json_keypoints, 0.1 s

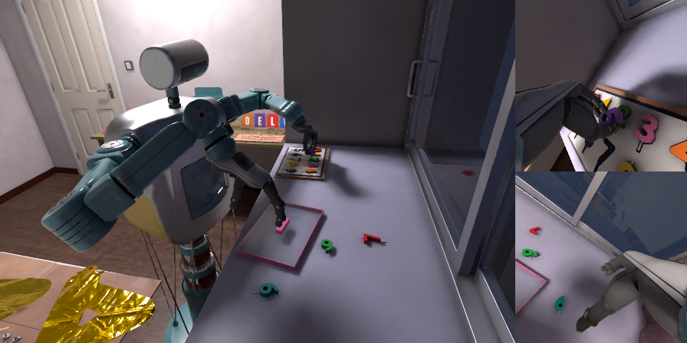R 471 -227 246, 0 0 -100, 100 0 0, 96, tips 15 -12 123, 21 106 124, 4 106 125. L 298 494 65, 0 0 -100, -20 -98 0, 23, tips 15 -25 124, 21 -61 125, 4 -66 125. Base. Camera 774 -679 622, -48 75 -46, 86 51 -7
{"right": {"points": [471.1, -227.0, 365.8, 413.1, -226.9, 245.8, 529.1, -226.9, 245.8], "thumb": [15.0, -12.0, 123.1], "index": [21.2, 105.6, 124.3], "middle": [4.0, 106.3, 125.3]}, "left": {"points": [298.2, 494.7, 185.1, 293.9, 473.2, 65.1, 302.5, 515.6, 65.0], "thumb": [15.1, -25.0, 124.2], "index": [21.3, -61.0, 125.0], "middle": [3.6, -65.5, 125.4]}, "base": [0.0, 0.0, 0.000]}

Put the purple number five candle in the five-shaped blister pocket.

{"right": {"points": [471.1, -226.9, 365.7, 413.1, -226.9, 245.6, 529.1, -226.9, 245.7]}, "left": {"points": [277.0, 512.2, 185.1, 275.6, 498.2, 65.1, 276.5, 526.0, 65.1], "thumb": [16.0, -33.4, 123.3], "index": [20.4, -55.7, 124.3], "middle": [4.0, -62.0, 124.3]}}
